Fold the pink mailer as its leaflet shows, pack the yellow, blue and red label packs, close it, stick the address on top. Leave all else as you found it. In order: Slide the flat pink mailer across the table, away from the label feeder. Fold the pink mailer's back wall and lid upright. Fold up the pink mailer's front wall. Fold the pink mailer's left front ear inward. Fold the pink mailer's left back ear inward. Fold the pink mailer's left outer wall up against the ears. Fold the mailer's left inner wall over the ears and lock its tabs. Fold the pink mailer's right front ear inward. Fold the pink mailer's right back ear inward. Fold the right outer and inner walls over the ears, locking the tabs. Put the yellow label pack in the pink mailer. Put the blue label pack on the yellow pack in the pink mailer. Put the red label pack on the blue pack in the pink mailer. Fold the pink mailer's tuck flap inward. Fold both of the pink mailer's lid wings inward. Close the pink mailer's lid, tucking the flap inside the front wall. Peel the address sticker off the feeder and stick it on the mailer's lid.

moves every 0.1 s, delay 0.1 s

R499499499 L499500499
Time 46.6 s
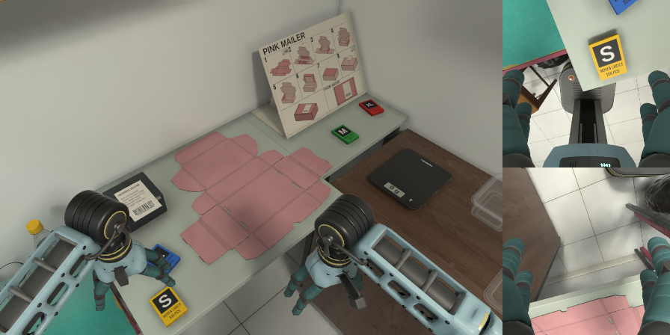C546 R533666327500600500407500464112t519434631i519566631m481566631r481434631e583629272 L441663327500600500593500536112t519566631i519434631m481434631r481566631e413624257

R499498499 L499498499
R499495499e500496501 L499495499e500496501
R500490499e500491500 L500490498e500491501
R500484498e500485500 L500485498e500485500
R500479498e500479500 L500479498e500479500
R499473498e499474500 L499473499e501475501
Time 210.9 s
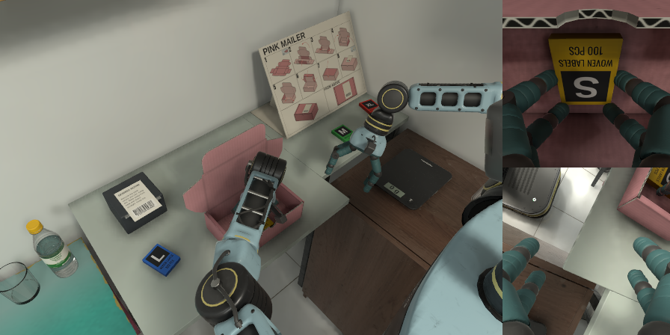C546 R559668404466590472410478538088t519448631i519552631m481552631r481448631e645602387 L498692390485597519423500436051t519533631i519466631m481474630r481526630e492632305

Lt500505500i500496500m500495500r500505500
Lt500514500i500486500m500480501r500521501
Lt500517500m500476500r500525500
Lt500516499i500492499m500478499r500523499
Lt500511498m500492499r500508499
Lt500503499m500499500r500499500
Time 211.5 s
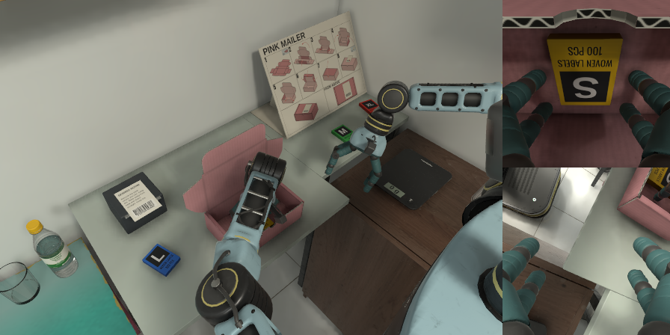C546 R559668404466590472410478538088t519448631i519552631m481552631r481448631e645602387 L497692390485597519423500436080t519550631i519454631m481454631r481547631e492632305

Lt500496501i500504500m500507501r500492501
Lt500490502i500510501m500512501r500488501
L500498498t500487501i500515500m500517500r500484500
L500485498t500489500m500512500r500488500
L499467498i500505500m500504500r500496500
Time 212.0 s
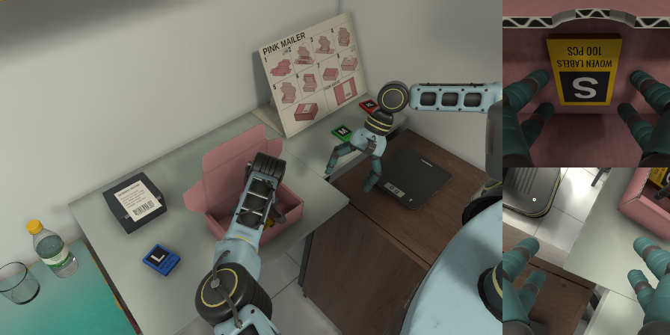C546 R559668403466590472410478537088t519448631i519552631m481552631r481448631e645602387 L497692390485597519423500436070t519546631i519460631m481461631r481539631e492632305

L496445495t500499500i500494500m500493500r500507500
L491432490500499500500t500506500i500487500m500487500r500513500
L476440476500497500500m500489500
L459459461500494500500
L445480448499492500500i500497500
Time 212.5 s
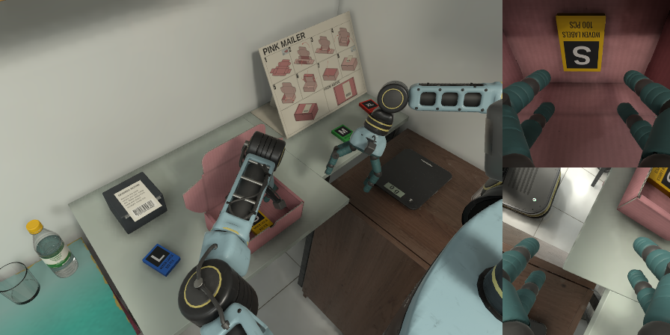C546 R559668404466590472410478538088t519448631i519552631m481552631r481448631e645602387 L495674388485597519424501435071t519544631i519457631m481457631r481543631e485627303

L437494441499491500500e450507449
L434501438499490500500
L434503437499489500500
L433505440499489500500
L432508444499488500500
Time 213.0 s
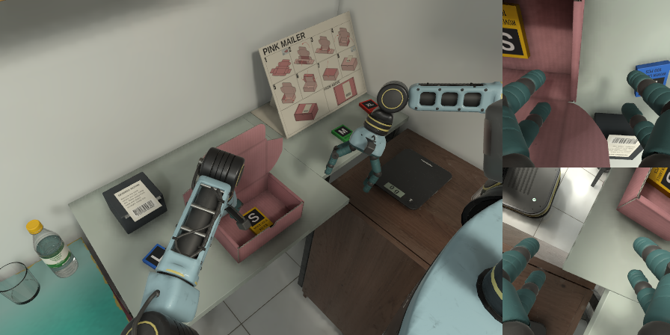C546 R559668404466590472410478538088t519448631i519552631m481552631r481448631e645602387 L473670367483597518432501427076t519546631i519454631m481454631r481546631e466629283

L432516466499489500500
L435527492499489500500
L441534514499491501500
L450538524500493501500
L465530520
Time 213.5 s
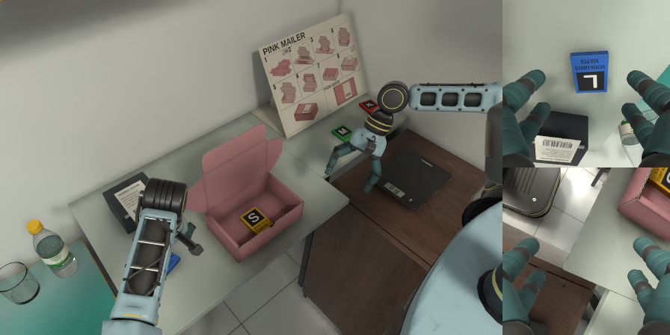C546 R559668403466590472410478538088t519448631i519552631m481552631r481448631e645602387 L447677356481597514443501418076t519546631i519454631m481454631r481546631e461631272

L480518512
hold
hold
hold
L500500499
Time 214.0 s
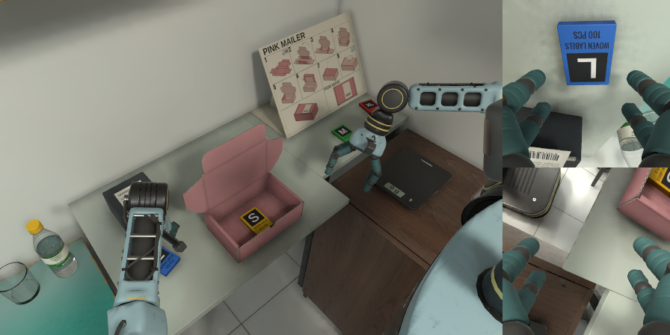C546 R559668403466590472410478537088t519448631i519552631m481552631r481448631e645602387 L438685361480597513446500416076t519546631i519454631m481454631r481546631e464631278

Lt500496500i500504500m500503500r500496500
L500506499500499500500t500488500i500512500m500511500r500488500
L500514498t500488500i500512500m500511500r500488500
L500522498500498500500t500488500i500512500m500511500r500488500
L500525498t500495500i500505500m500505500r500495500
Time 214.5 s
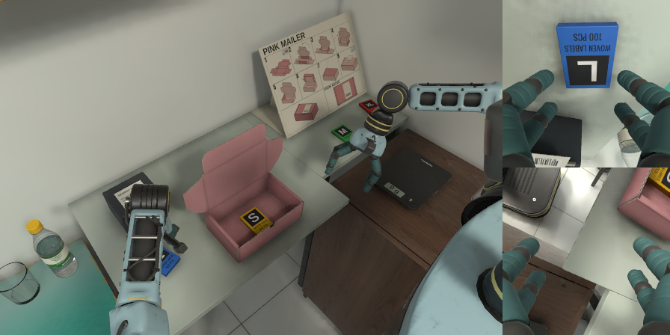C546 R559668404466590472410478538088t519448631i519552631m481552631r481448631e645602387 L438687361480597513447500415056t519535631i519464631m481463631r481536631e465632279

L500520498t500495500i500505500m500505500r500495500
Lt500499500i500501500m500502500r500499500
Lt500496500i500506499m500506499r500494499
Lt500493499i500510498m500508498r500492498
Lt500491498i500512498m500509498r500491498
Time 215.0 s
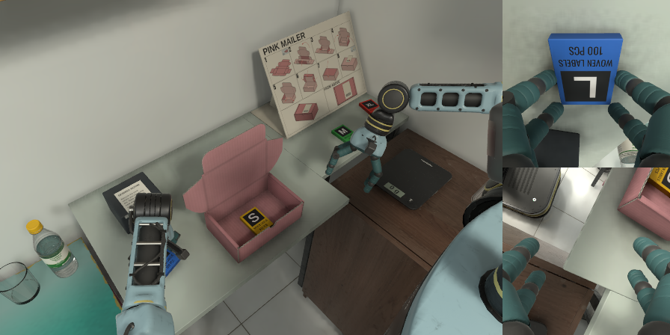C546 R559668403466590472410478538088t519448631i519552631m481552631r481448631e645602387 L438693361480597513448500415051t519533631i519466631m481469631r481530631e466634279

Lt500490498i500514498r500492499
Lt500490498i500515497r500493499
hold
L500500499
L503487499
L507469497
L522454493500502500500t500489498i500516497m500504499e488487490
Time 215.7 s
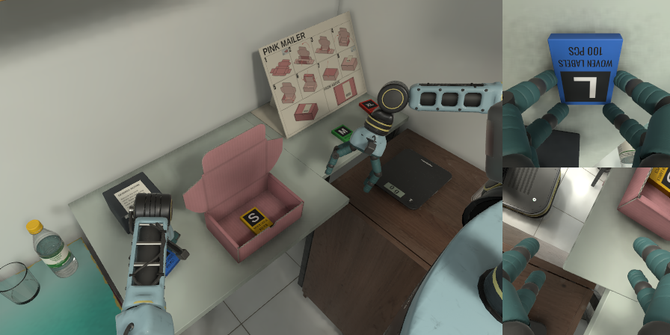C546 R559668404466590472410478538088t519448631i519552631m481552631r481448631e645602387 L439692361479597513448500415050t519532631i519466631m481474630r481525630e465633279

L540450488500504500500e487489485
L557454485500507500500e489491487
L567460487500509500500e495496493
L570469502499511499500
L569479521499511499500
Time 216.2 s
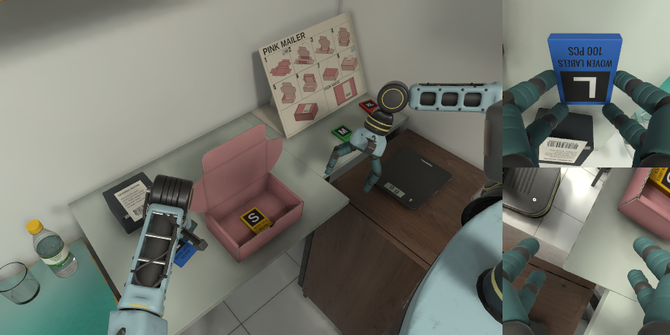C546 R559668403466590472410478537088t519448631i519552631m481552631r481448631e645602387 L453676358479597515443500418049t519532631i519466631m481474630r481525630e462631274

L566486539499512499500
L564491549499512500500
L563493553500512500500
L563495554500511500500
L559505551501510500500
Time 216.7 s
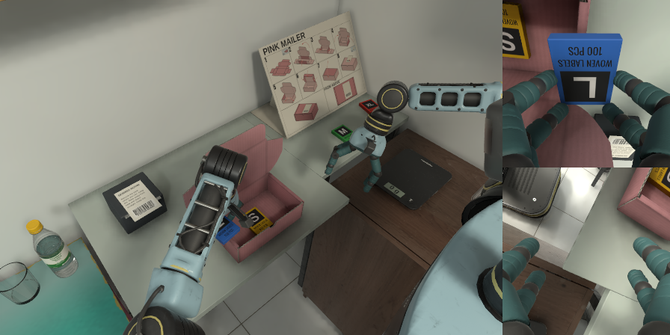C546 R559668404466590472410478538088t519448631i519552631m481552631r481448631e645602387 L478670372482597516431499428049t519532631i519466631m481474630r481525630e471629290

L554519546501509500500
L539536533
L523548519501504500500
L510549507r500493498
L503542501
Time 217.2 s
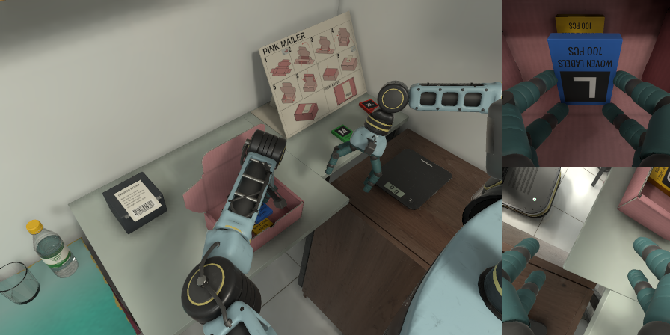C546 R559668404466590472410478538088t519448631i519552631m481552631r481448631e645602387 L497680390484597517424499435049t519532631i519466631m481474630r481525630e490629305

L501528499
hold
hold
hold
hold
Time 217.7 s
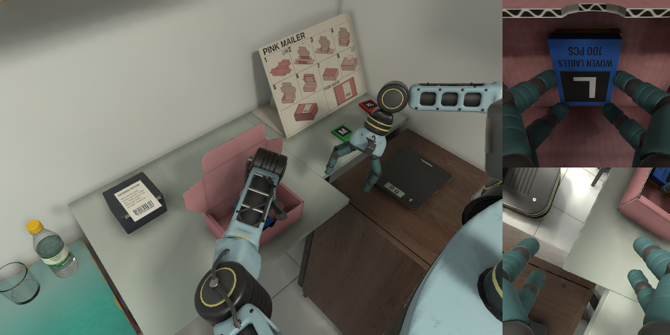C546 R559668403466590472410478537088t519448631i519552631m481552631r481448631e645602387 L498689390484597518423500436049t519532631i519466631m481474630r481525630e492631305

R508503514508491498500 Lt500492499i500514498m500503500r500494499
R516507529517482496500 L500498498t500496500i500506500m500501500r500498500
R522510542524474495500 L500484498t500501500i500499500m500499500r500501500
R525511547527470494500 L499466497500500499500t500503500i500497500m500497500r500503500e490486501
R526511549529469494500 L496446491500497497500t500505500i500496500m500495500r500505500
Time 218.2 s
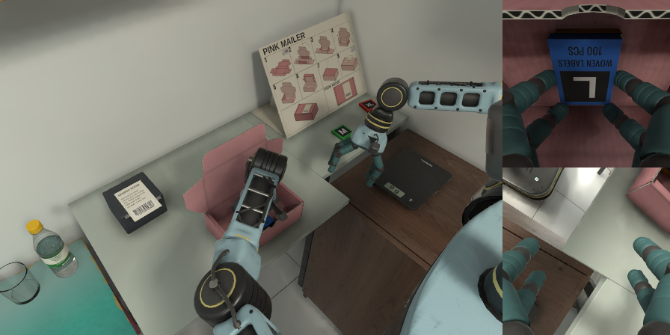C546 R562670410472594479405476521088t519448631i519552631m481552631r481448631e645604387 L498688390484597518423500436051t519532631i519465631m481474630r481525630e491631305

R527511549530469493500 L491438481500492494500t500512500i500489500m500485501r500516501
R527511549530469493500 L483449461500484488500t500509500i500491500r500515501
R528511549530469493500 L475467444500476483500i500496500m500489501r500513501
R528512549530468493500 L468484430499470479500t500501500
R526511546528470493500 L465493423499467476500m500497500
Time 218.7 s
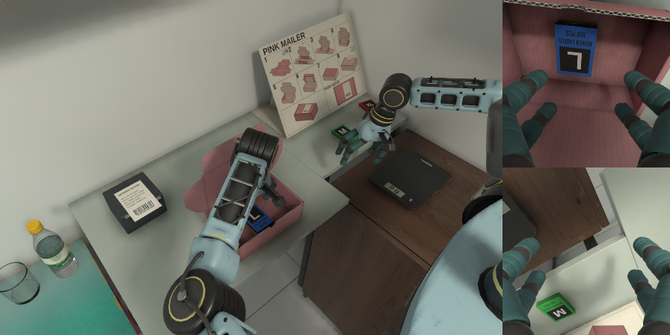C546 R572675431482598506405484473088t519448631i519552631m481552631r481448631e645602387 L494670382492598518433508427072t519543631i519456631m481460631r481540631e479629298

R520508534521477495500 L464497420498466475500e461529427
L465499420498466475500
L465500419498466475500
L465500419498466475500
L465500419498465475500
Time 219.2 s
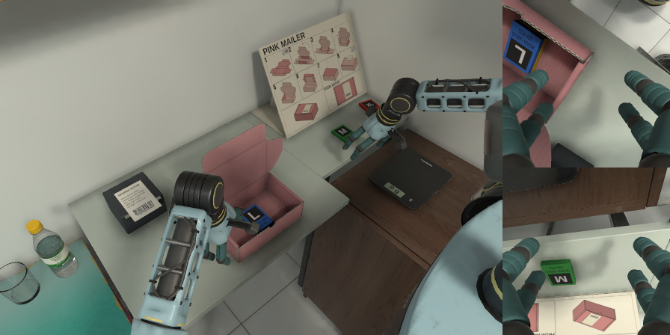C546 R579678444482595526416499446088t519448631i519552631m481552631r481448631e646599386 L482668353515597520476524406071t519543631i519457631m481457631r481543631e465640269

L467500423497467476500
R500499499501500500500 L476500442498476482500
L486500465
hold
hold
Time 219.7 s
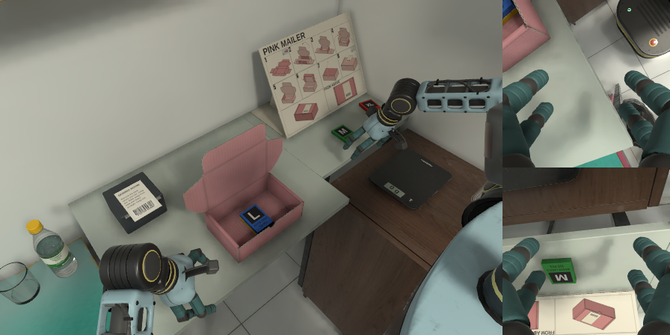C546 R579678444482595527416500445088t519448631i519552631m481552631r481448631e646599386 L472668327533590529520524405071t519543631i519457631m481457631r481543631e463643239

hold
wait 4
R501499499 L500500498
hold
hold
hold
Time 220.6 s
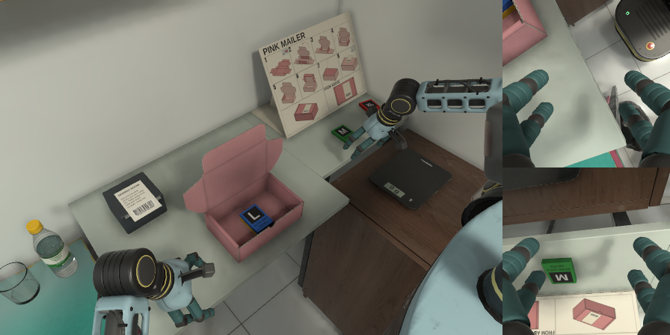C546 R579678444482595527416500445088t519448631i519552631m481552631r481448631e646599386 L471668326533590529521523405071t519543631i519457631m481457631r481543631e463643238

hold
B506499500
B517498500
B530496500
B540495500
B548494501
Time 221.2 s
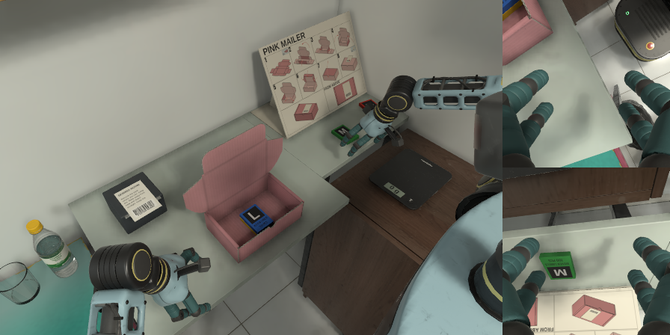C546 R576677448482594528416500445088t519448631i519552631m481552631r481448631e642599391 L468668330533590529521523405071t519543631i519457631m481457631r481543631e459643243

B553494501
B554493501
B552493500
B547494500
B540495500
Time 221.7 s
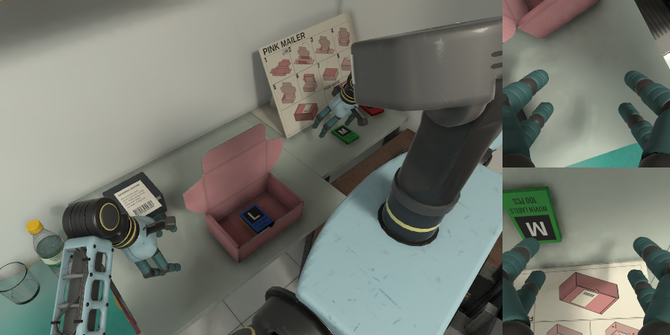C546 R558678470482595527416500445088t519448631i519552631m481552631r481448631e625599412 L450668352533590529521523405071t519543631i519457631m481457631r481543631e443643264

B530497500
B518498500
hold
hold
hold
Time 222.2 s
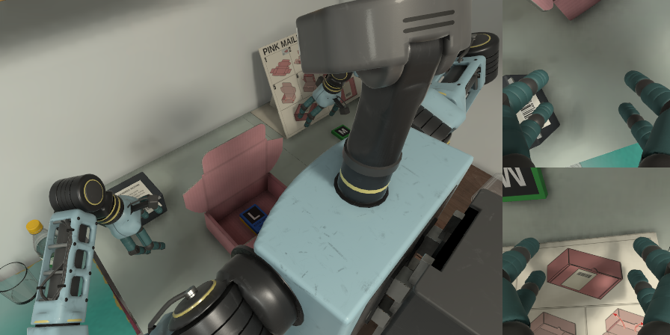C546 R549678481482595527416500445088t519448631i519552631m481552631r481448631e616598422 L441668362533590528521522405071t519543631i519457631m481457631r481543631e434643274

hold
hold
hold
hold
hold
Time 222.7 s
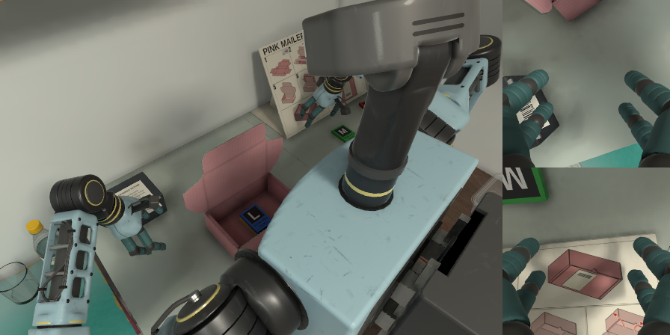C546 R549678480482595527416500445088t519448631i519552631m481552631r481448631e616599422 L441668362533590529521523405071t519543631i519457631m481457631r481543631e434643274

hold
hold
hold
R522500514
R544500529
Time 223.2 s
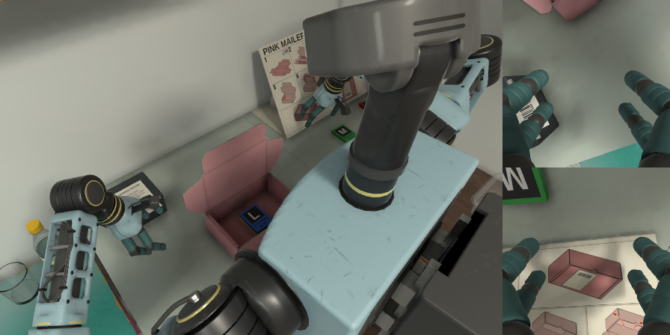C546 R549678480482595527416500445088t519448631i519552631m481552631r481448631e617598422 L442668362533590529521523405071t519543631i519457631m481457631r481543631e434643274

R564500541500501500500
R571500547
R574500548
R574500549501502500500
R574500549
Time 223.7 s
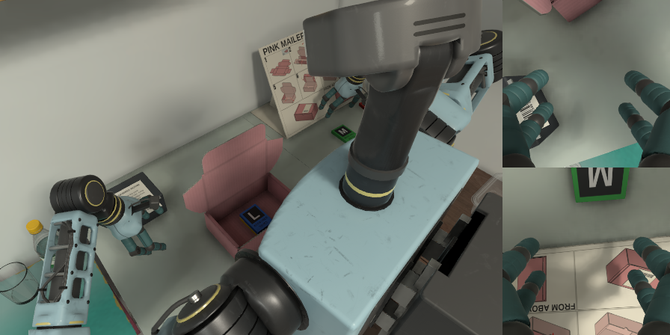C546 R570678495482595526416499445088t519448631i519552631m481552631r481448631e617596421 L442668362533590529521523405071t519543631i519457631m481457631r481543631e434643274

R571501547
R560510539501501499500
R545520527
R527521515
hold
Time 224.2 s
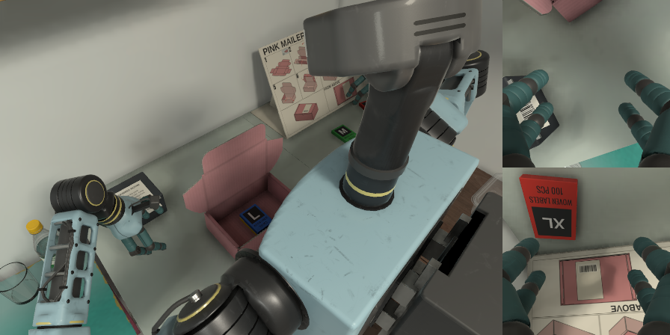C546 R595681513481594527416499446088t519448631i519552631m481552631r481448631e614609424 L442668362533590529521523405071t519543631i519457631m481457631r481543631e434643274

hold
hold
hold
hold
hold
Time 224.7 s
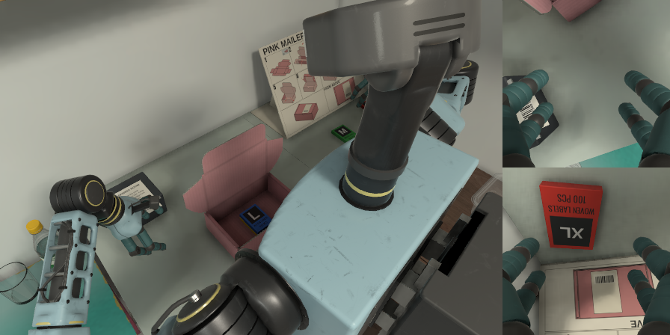C546 R598684515483595528415500447088t519448631i519552631m481552631r481448631e612614425 L442668362533590529521523405071t519543631i519457631m481457631r481543631e434643274

R500499498
R501503498500502500500
R503511499500504500500
R504519500500505500500
R504524500500506500500
R503522500500506500500
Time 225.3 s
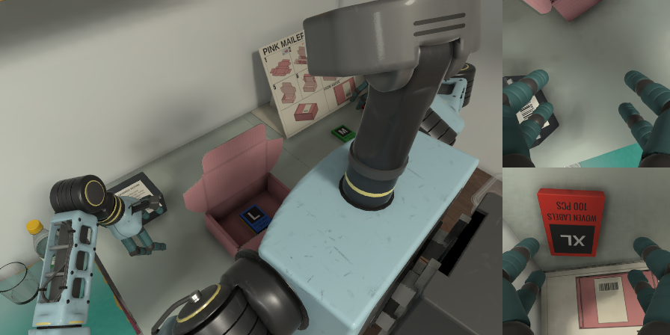C546 R599688515483595528413500450088t519448631i519552631m481552631r481448631e611615426 L442668362533590529521523405071t519543631i519457631m481457631r481543631e434643274

R502514499
hold
hold
hold
hold
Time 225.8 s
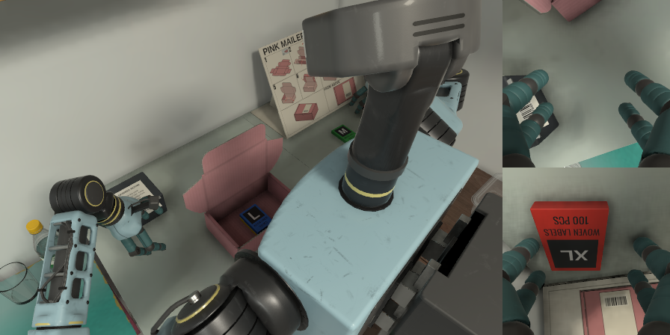C546 R600692516485595529411500454088t519448631i519552631m481552631r481448631e609619426 L442668362533590529521523405071t519543631i519457631m481457631r481543631e434643274

Rt500512500i500489500m500489500r500512500
hold
Rt500512500i500489500m500489500r500512500
Rt500512500i500489500m500489500r500512500
Rt500512500i500488500m500489500r500512500
Rt500512500i500488500m500489500r500506500
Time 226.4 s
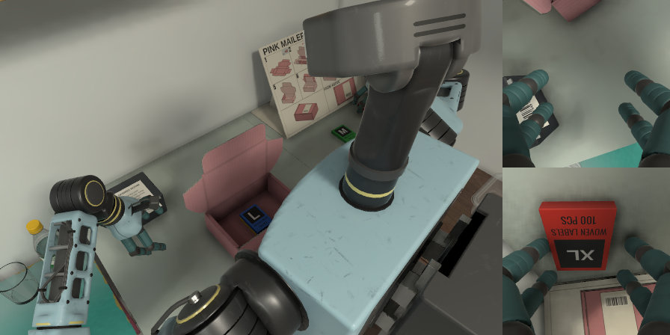C546 R600692515485595529411500454066t518461631i519542631m481539632r481463631e609619426 L442668362533590529521523405071t519543631i519457631m481457631r481543631e434643274

Rt500505500i500488500m500495500r500505500
Rt500505500i500495500m500495500r500504500
Rt500502500i500498500m500497499r500503500
Rt500506499i500493499m500492498r500507498
Rt500509498i500487498m500488497r500511497
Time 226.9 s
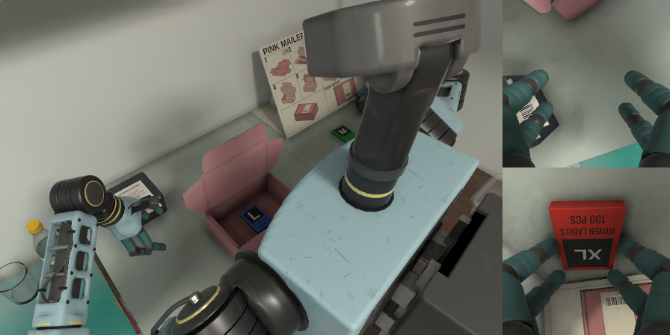C546 R600692515485595529411500454053t518467631i519536631m481530631r481470631e609619426 L442668362533590529521523405071t519543631i519457631m481457631r481543631e434643274

Rt500510498i500486498m500488497r500512497
Rt500510499i500484498m500490498r500510498
Rt500510499
Rt500509499i500485498m500498500r500502500
Rt500507499i500488499m500502501r500498501
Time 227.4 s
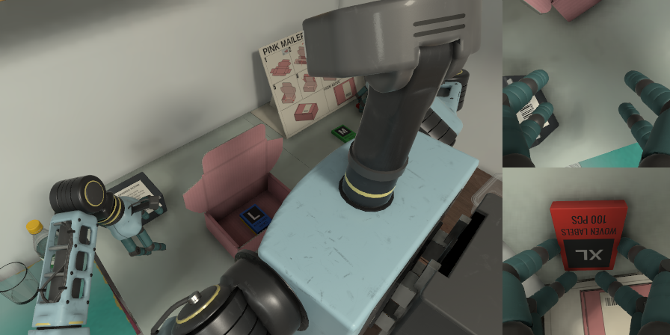C546 R600692515485595528411500454050t518470631i519536631m481516628r481483628e609619426 L442668362533590529521523405071t519543631i519457631m481457631r481543631e434643274

Rt500505500i500490499m500505502r500495502
Rt500504500i500492500m500507502r500493502
Rt500503500i500494499m500507501r500493501
R499493497t500502500i500495500m500506501r500494501
R495478493501499500500
R483468485501497500500t501505499i500491499m500499500r500501500
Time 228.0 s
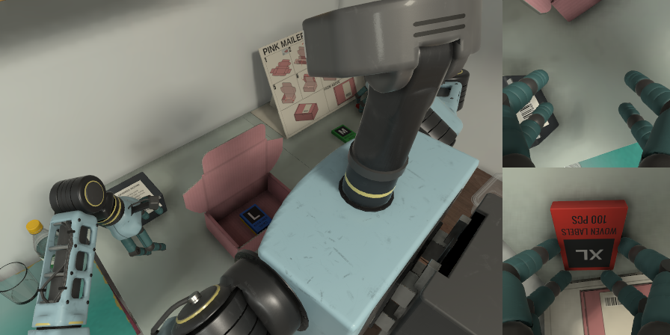C546 R600692515485595528411500454051t518469631i519536631m481524630r481475630e610617426 L442668362533590529521523405071t519543631i519457631m481457631r481543631e434643274

R465469472500495500500t501508499i500487499m500494499r500506499
R450477461500494500500i500486498m500492498r500508498
R440485455499493500500t500508499m500494499r500506499
R437489452499492501500t500507499i500489499m500499500r500501500
R435491452499491501500t500505499i500491499m500503501r500497501
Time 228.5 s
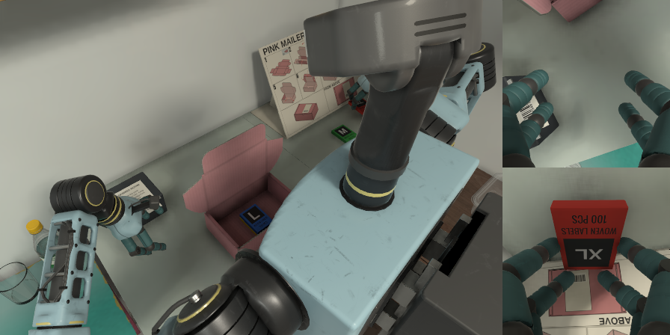C546 R587683506485594529414502450050t519469631i519535631m481519629r481481629e616602422 L442668362533590529521523405071t519543631i519457631m481457631r481543631e434643274

R436491452499491501500t500504499i500493499m500505501r500495501
R435490452499491501500t500503500i500494500m500506501r500494501
R435489453499491501500i500495500m500505501r500495501
R434489453499491501500i500494499m500503500r500497500
R445491461500493501500t500505499i500491499m500499500r500501500
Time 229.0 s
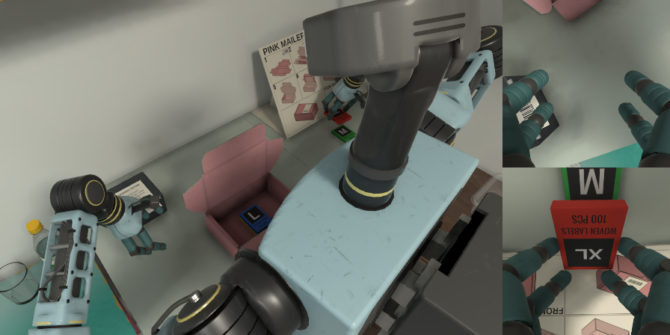C546 R563680488481595527420501441051t519469631i519536631m481524630r481476630e617594420 L442668362533590529521523405071t519543631i519457631m481457631r481543631e434643274

R464494474t500506499i500489498m500496499r500504499
Rt500507499i500488499m500495499r500505499
Ri501489499
Ri501490499m500499500r500501500
Rt499505499i501492499m500502500r500498500
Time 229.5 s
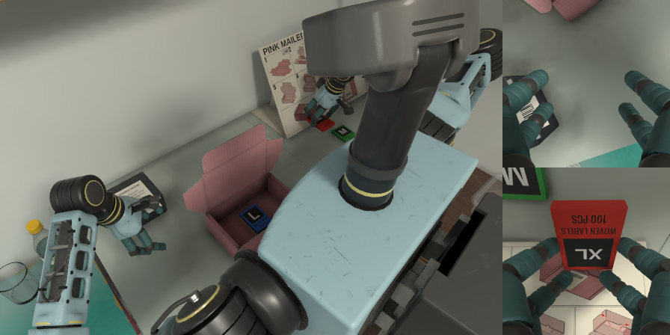C546 R549678478480595525423501436050t519469631i519535631m481521630r481479630e616595421 L442668362533590529521523405071t519543631i519457631m481457631r481543631e434643274

Rt499504499i501493499m500503500r500497500
Ri501494500m500504501r500496501
Rt500503500i501494500
R499499499t500506499i501490499m500499500r500501500
Rt500507499i501488498m500496499r500504499
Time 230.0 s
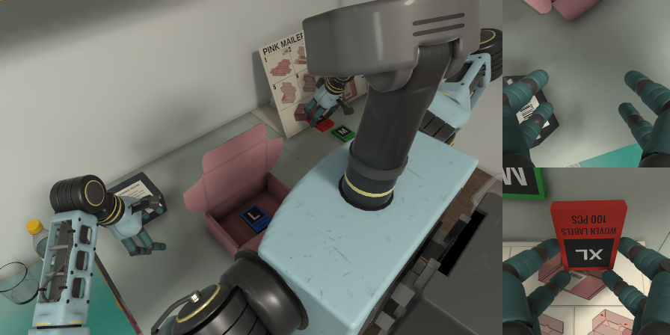C546 R549678478479594525423500436051t518469631i519536632m481524630r481476630e616595421 L442668362533590529521523405071t519543631i519457631m481457631r481543631e434643274

Ri501488498m500495499
Ri501489498m500497499
Rt500506499i501490499m500499500r500501500
Rt500505499i501492499m500502500r500498500
Ri501493499m500503501r500497501
Rt500504500i501494499m500504501r500496501 B499500500
B492500497
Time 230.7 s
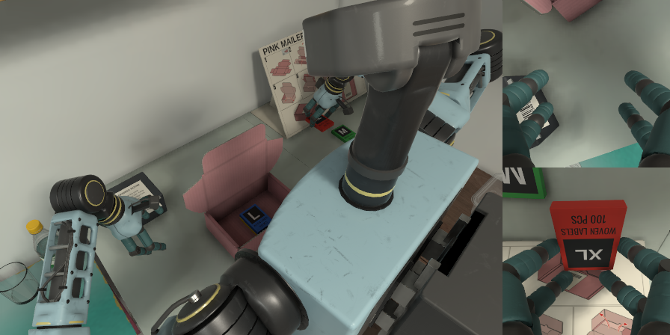C546 R548678478479594525423500436051t518469631i519536631m481522630r481478630e616596421 L442668362533590529521523405071t519543631i519457631m481457631r481543631e434643274

Ri501492499m500501500r500499500 B479500493
Rt500505499i501491499m500499500r500501500 B464501488
Ri501491499 B452501484
Ri501491499 B443501480
B439501479
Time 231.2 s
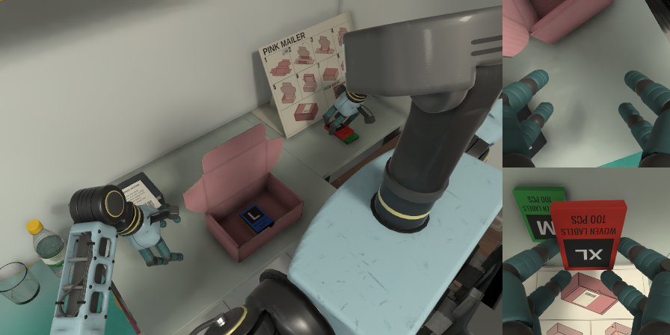C546 R566678467480594526421500439051t518469631i519536631m481523630r481477630e629595409 L455668354534590527517523404071t519543631i519457631m481457631r481543631e442643267

B439502479
B444502481
Ri501492499m500501500r500499500 B453501484
B465500488
Ri500493499 B480500493
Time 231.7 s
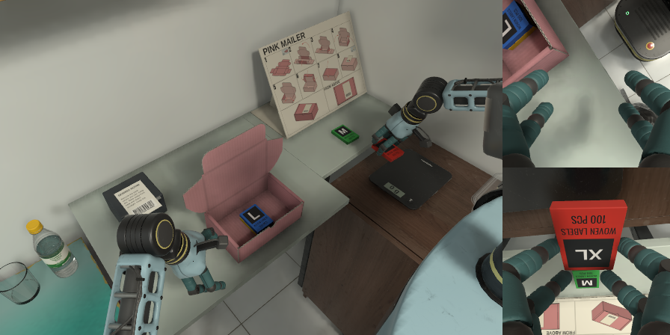C546 R597677444482594528417500444051t518469631i519536631m481523630r481477630e656596383 L478668339536590525511523403071t519543631i519457631m481457631r481543631e460643254

hold
Ri500492499r500501500
Ri500491499m500499499
hold
R502498496500500500500m500499500
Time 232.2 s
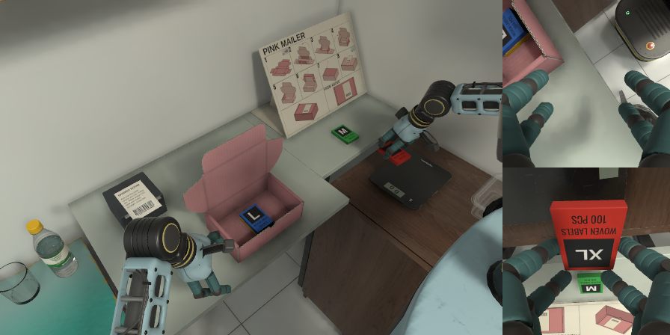C546 R599678443482595527417500445051t518469631i519536631m481523630r481477630e661596378 L480669339536590524510522403071t519543631i519457631m481457631r481543631e463643252

hold
hold
hold
R484488492
R468477483500499500500i500492499m500501500
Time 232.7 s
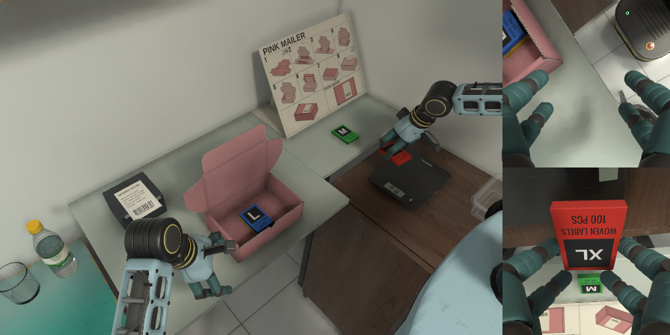C546 R599678442482595527417500445051t518469631i519536631m481522630r481477630e661596378 L480668338536590525510523403071t519543631i519457631m481457631r481543631e463643252

R448476473500498500500r500499500
R436483467500497500500
R429490465m500501500
R426493464501498500500
R424494464501498501500i500491499m500499500r500501500
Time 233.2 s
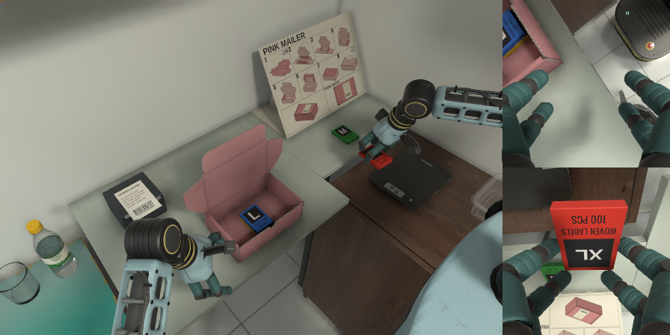C546 R579671431482595526418500443051t518469631i519536631m481523630r481476630e658610381 L480668338536590525510523403071t519543631i519457631m481457631r481543631e463643252

R422495462t500505499i500490499
R421495461501497501500r500502499
R421495461
R422495461500497500500i500491499
R423495461500497500500
